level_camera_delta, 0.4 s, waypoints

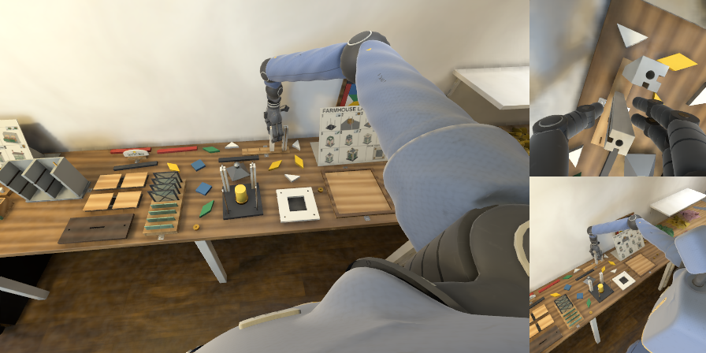R 42 775 924, 1 100 0, 39 0 -92, 46, tips 0 -35 177, 15 33 178, -15 34 178. Base. Camera 889, 0 77 63, 100 0 0

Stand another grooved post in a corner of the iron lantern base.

R499501500500500500492t500506500i500495500m500495500 B500500500
